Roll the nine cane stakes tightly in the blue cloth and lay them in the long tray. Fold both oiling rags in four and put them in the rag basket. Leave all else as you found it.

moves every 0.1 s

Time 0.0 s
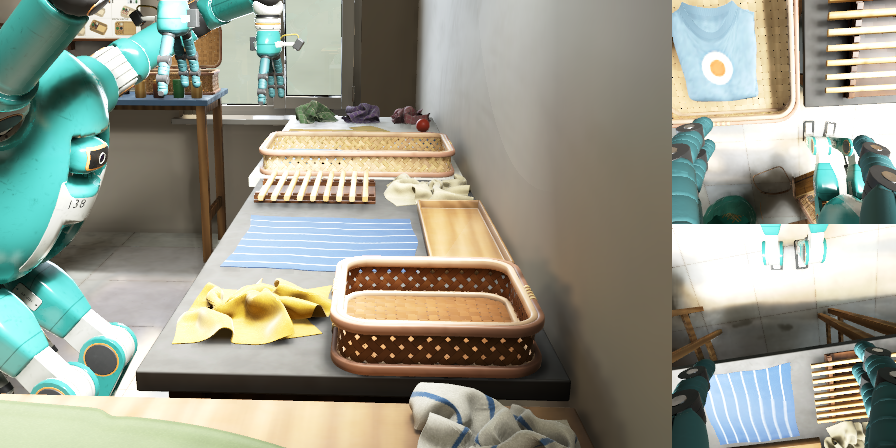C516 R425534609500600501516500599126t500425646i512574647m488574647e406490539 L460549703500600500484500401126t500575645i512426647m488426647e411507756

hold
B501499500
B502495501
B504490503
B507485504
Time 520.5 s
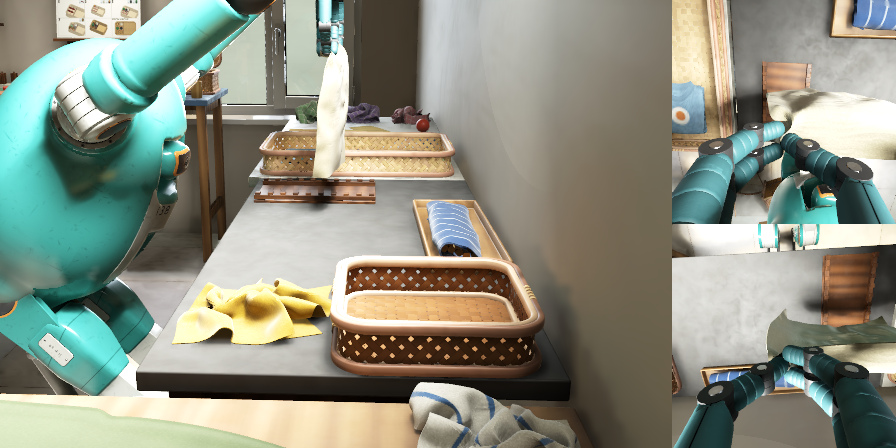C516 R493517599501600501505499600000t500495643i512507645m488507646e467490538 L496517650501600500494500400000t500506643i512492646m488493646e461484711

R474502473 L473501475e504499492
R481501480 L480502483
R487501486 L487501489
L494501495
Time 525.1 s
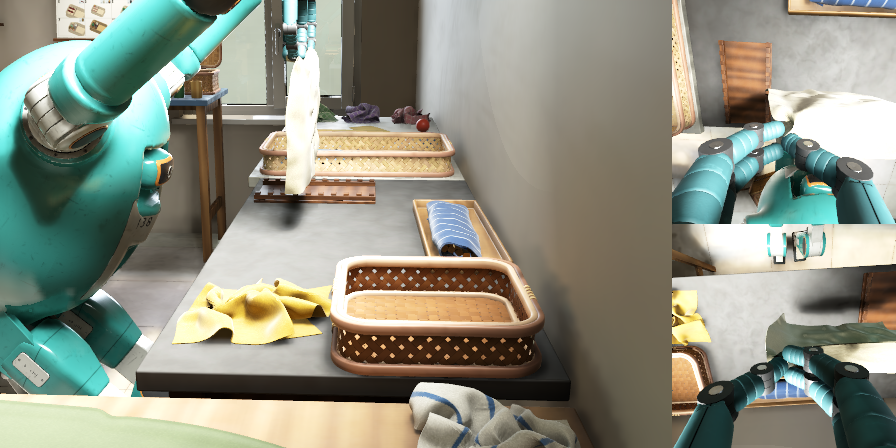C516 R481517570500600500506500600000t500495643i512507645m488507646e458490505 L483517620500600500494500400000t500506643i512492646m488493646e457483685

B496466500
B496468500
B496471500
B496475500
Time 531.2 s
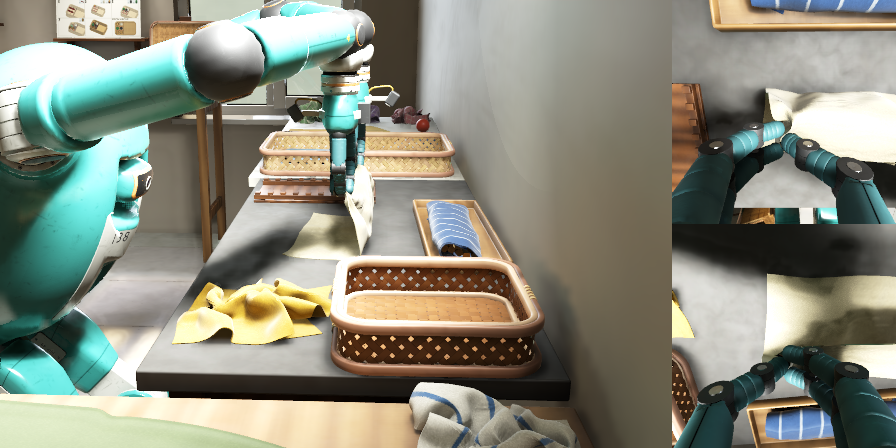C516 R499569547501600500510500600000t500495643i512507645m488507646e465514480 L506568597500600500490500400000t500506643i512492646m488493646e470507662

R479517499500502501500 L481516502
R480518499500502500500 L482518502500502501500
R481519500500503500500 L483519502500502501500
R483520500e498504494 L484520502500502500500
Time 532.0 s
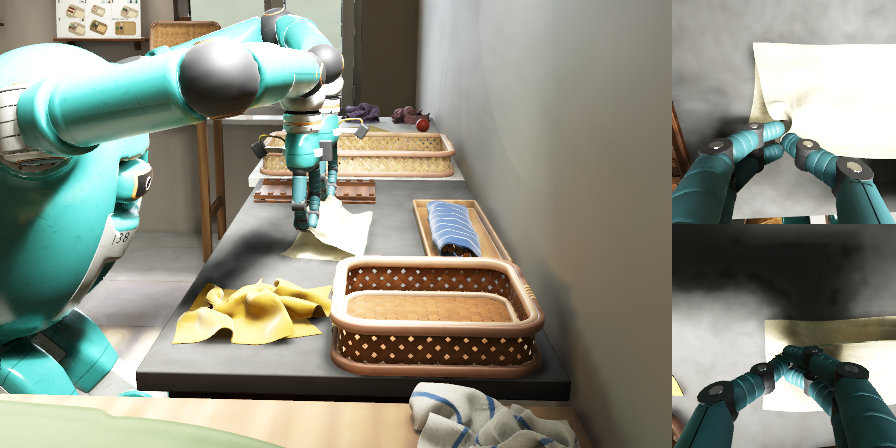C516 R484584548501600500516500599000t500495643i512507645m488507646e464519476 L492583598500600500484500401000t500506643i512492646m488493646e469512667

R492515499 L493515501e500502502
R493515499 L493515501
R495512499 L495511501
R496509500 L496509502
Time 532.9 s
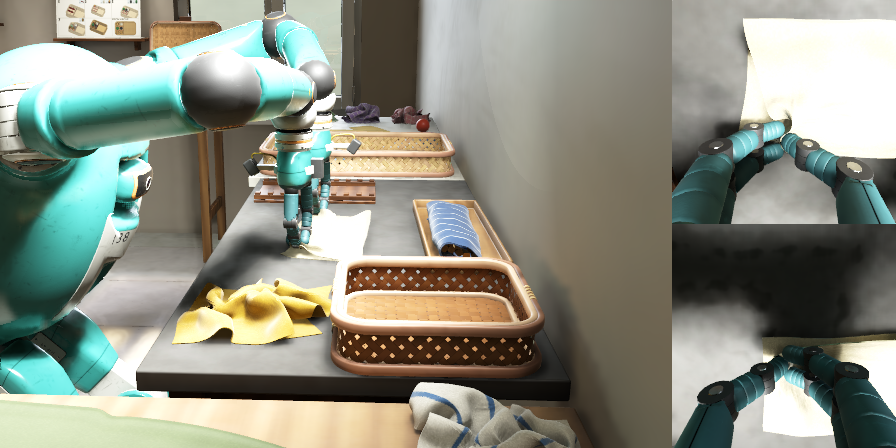C516 R481590548501600500516500599000t500495643i512507645m488507646e464522476 L489589598500600500485500401000t500506643i512492646m488493646e470513667

R498503500 L499503502
R498504501
R498504501 L500504503
R498504500 L500504503
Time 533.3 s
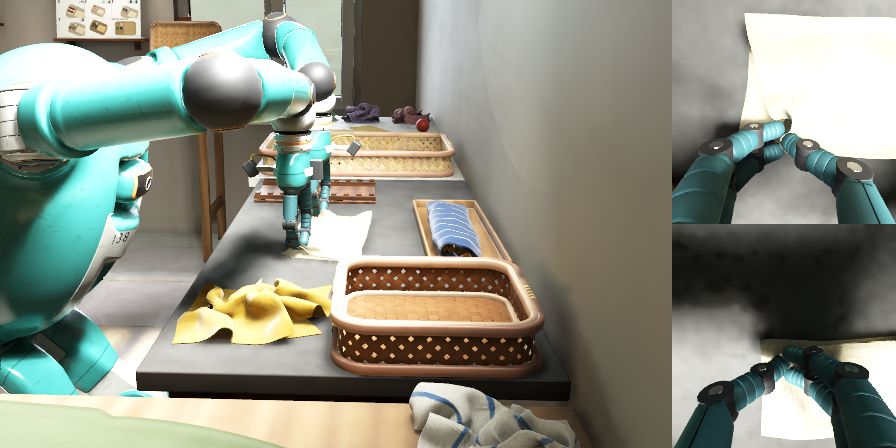C516 R481591549501600500516500599000t500495643i512507645m488507646e464522476 L489590599500600500485500401000t500506643i512492646m488493646e470514668

R498504500 L499503503
R498503498t500507496i500493497m500492496 L499502503t500492497i500508497m500507497
R498502497t500498500i500501500m500500499 L500502504t500501500i500500499m500500499
R498502496t500492502i500505501m500505500 L500502504t500507502i500496501m500495501
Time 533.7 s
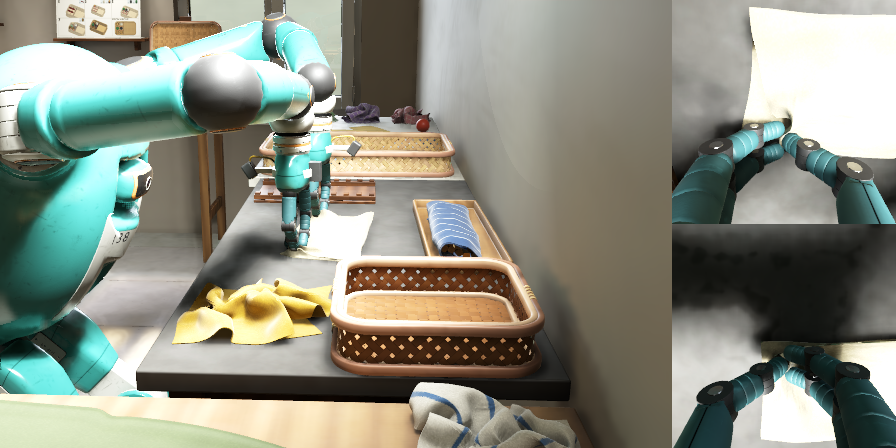C516 R481591548501600500516500599000t500494643i512508646m488508646e464523476 L490590600500600500484500401000t500508644i512492646m488493645e469514669

R498502496t500490503i500506501m500505501 L500502504t500509502i500494501m500493501
R499501497t500490502i500508501m500507501 L500501503t500510502i500493501m500492501
R499500497 L500501503t500506501
R499500497t500496500i500505500m500505500 L500501503i500496500m500496500
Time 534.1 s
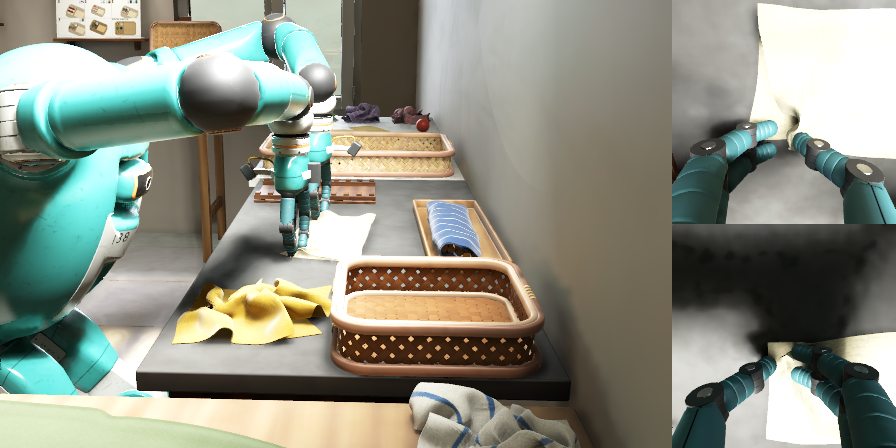C516 R480591547500600500516500599014t500484646i512516647m488514647e464523475 L490590601500600500484500401015t500517646i512485647m488485646e469514670

R499501497t500497500m500504500 L500500503t500503500i500496500m500496500
R500501497t500496500i500503500m500504500 L500500502i500496500
R500500498t500496500i500503500m500504500 L500500502t500503500i500496500m500496500
R500500498m500504500 L501500502
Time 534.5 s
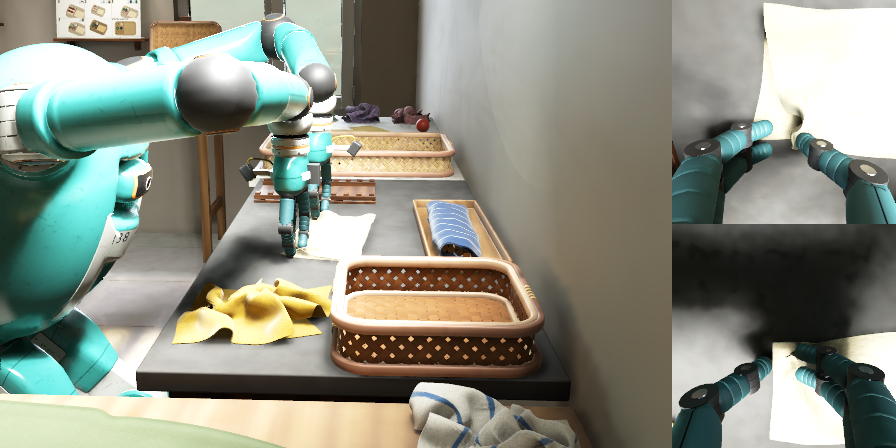C516 R480591546500600500516500599022t500480646i512519647m488519646e463523474 L490590602500600500484500401022t500520646i512481647m488481646e468514671

Rm500502500 L501500502
R500500499
hold
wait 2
R500499500 L500500501
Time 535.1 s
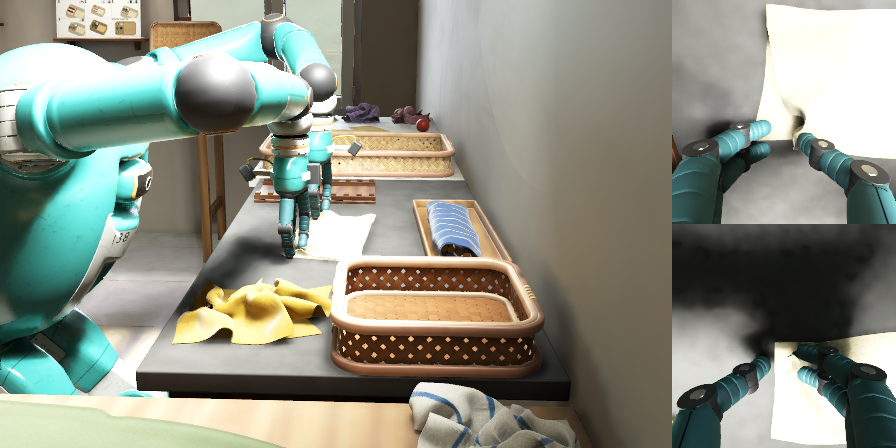C516 R480591545500600500516500599024t500479646i512520647m488520646e463523473 L490590602500600500484500401024t500521646i512480647m488480646e468514671

R500498500i500501500 L500500503
R500496500 L501499506
R500495499t500499500i500501500m500501500 L501498508
R500493499i500501500 L502498508
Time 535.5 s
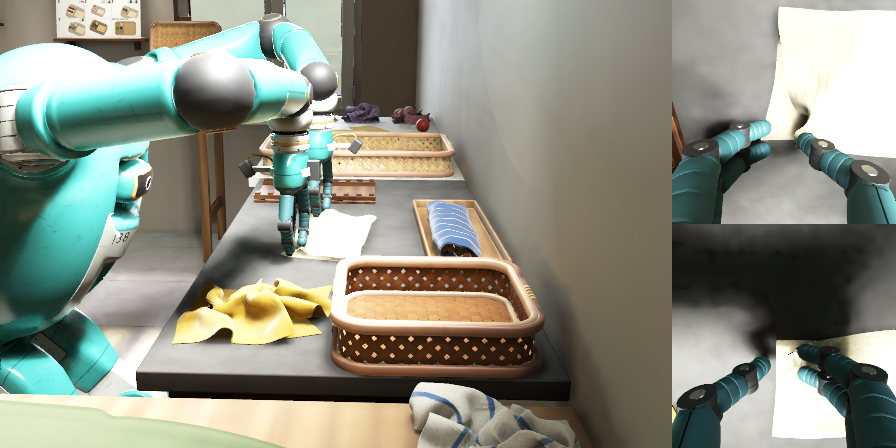C516 R480590545500600500516500599025t500478646i512521647m488521647e463522473 L490590605500600500484500401024t500521646i512480647m488480646e467514673

R500492500t500498500i500502500m500502500 L502497508t500501500i500499500m500499500
R500490501t500498500m500502500 L502495509
R500489502t500497500i500503500m500503500e499490503 L502493509t500503500i500497500m500498500
R500488503e500492504 L503491505500501500500m500498500
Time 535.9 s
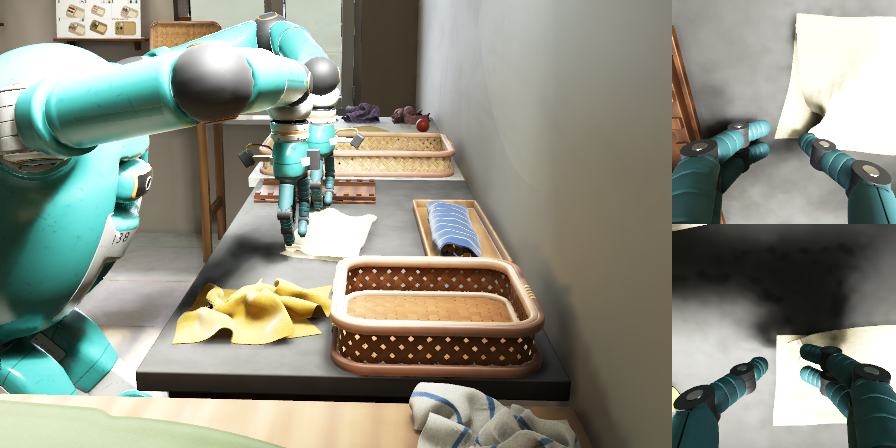C516 R480586546500600500516500599029t500476646i512523647m488523647e462520473 L491588608500600500484500401026t500522646i512479647m488479646e465514676

R501487504500501500500t500496500i500504500m500504500e501494505 L504487502t500503500i500496500m500497500
R501488506e502494507 L505485498500501500500t500503500m500497500
R502488508500501500500t500496500i500503500m500504500 L506484495t500503500i500497500m500496500
R502489510t500497500i500503500m500503500 L507485490500501500500t500504500i500496500m500496500
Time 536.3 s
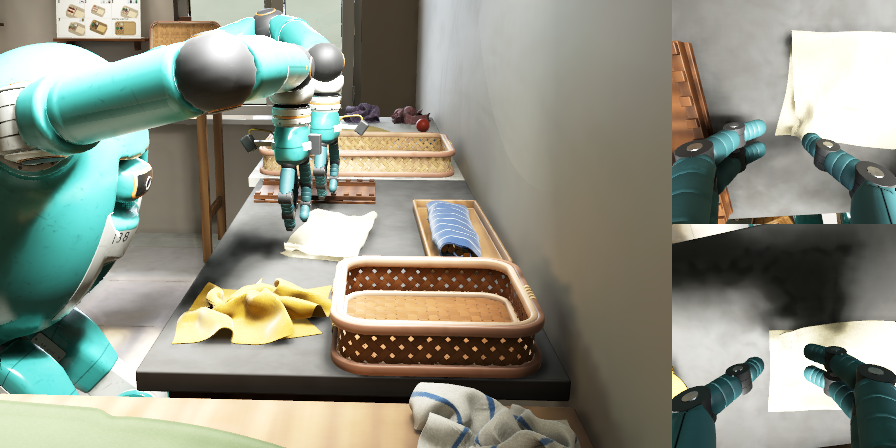C516 R481580549500600500517500598038t500472646i512527647m488527647e463517476 L494581607500600500483500401034t500526646i512475647m488475646e464512675

R503490513500502500500t500497500i500504500m500504500 L509487485500502500500
R504491516t500497500i500504500m500504500 L510489479500502500500t500505500i500495500m500495500
R503492517500502500500t500497500i500504500 L511490478500502499500t500503500i500497500m500497500e511495478
R502495514500502500500t500497500m500503500 L509493482t500504500i500496500m500496500e508494481
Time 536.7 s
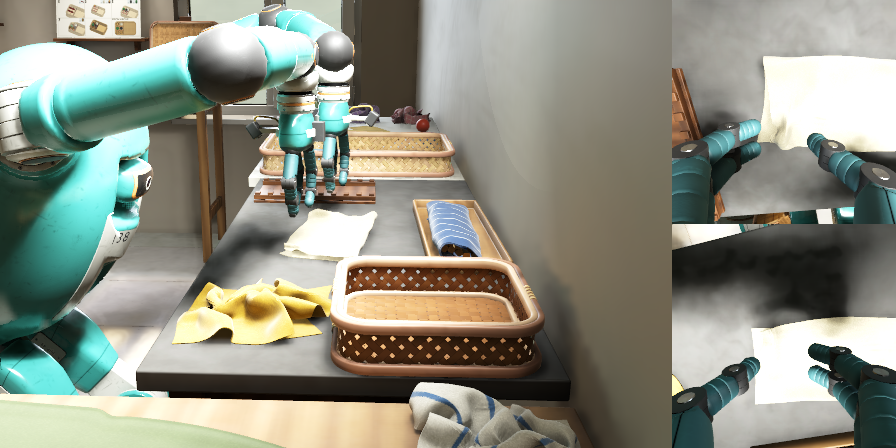C516 R482576555500600500520500598045t500468646i512531647m488531647e465515482 L498576599500600500480500402043t500531646i512470647m488470647e468510668

R502497510 L506496487500501500500
R502498505m500501500 L503498493
hold
hold
hold
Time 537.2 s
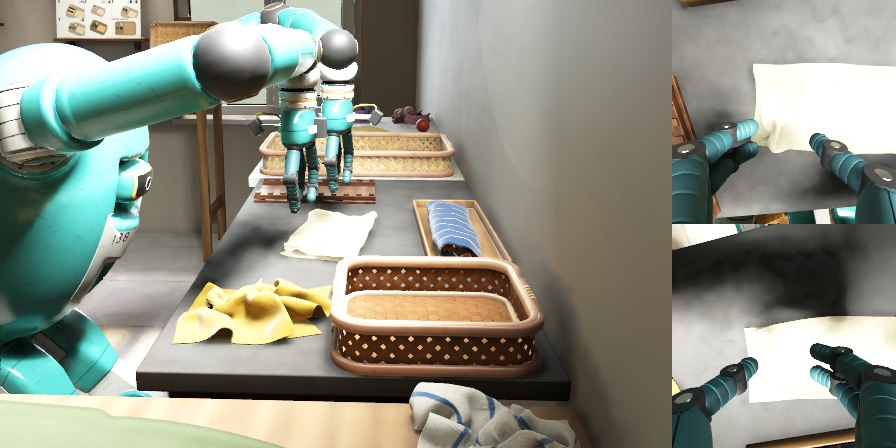C516 R483575557500600500521500598048t500467646i512532647m488532647e466515485 L499575596500600500479500402047t500533646i512468647m488468647e470509664

R501502505 L505501493
R502503511 L510503485
R504506518501500500500 L516505474501499500500
R504508524501499500500e508502523 L520507466
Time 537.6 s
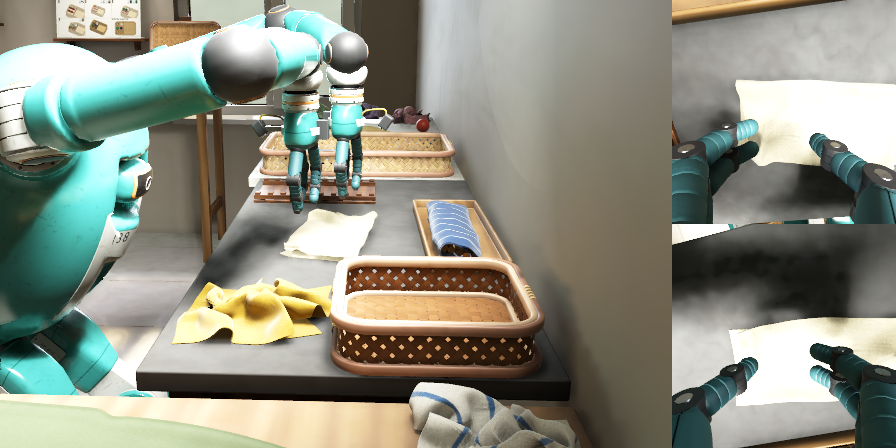C516 R484577563500600500521500598048t500467646i512532647m488532647e468516489 L504577588500600501480501402047t500533646i512468647m488468647e473510657

R504510524 L518509464
R504511523 L514511468
R504514518 L508513475
R503516513 L502515481
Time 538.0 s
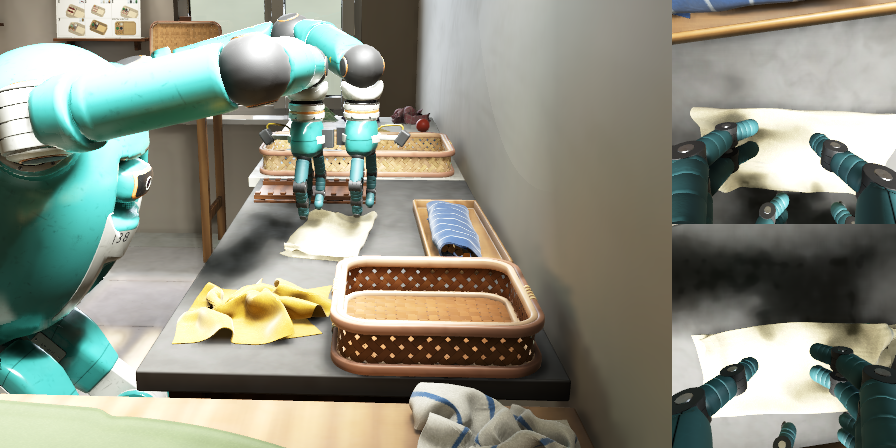C516 R486583572500600500520500598048t500467646i512532647m488532647e472518498 L509582575500600501480501402047t500533646i512468647m488468647e478514642

R502516510 L499516485
R501515508 L499515489500499500500
R501514505 L499513493
R501512501 L500511497
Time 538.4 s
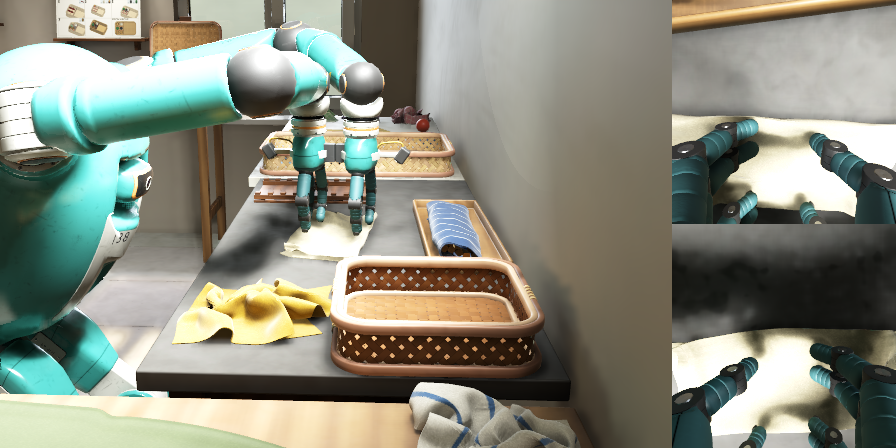C516 R486589575500600501520499598048t500467646i512532647m488532647e473522502 L509588571500600501481501402047t500533646i512468647m488468647e480517637

R500510500 L500510499
R499508500 L500508500
R500506500500499500500 L499506500
R500504500 L500504500
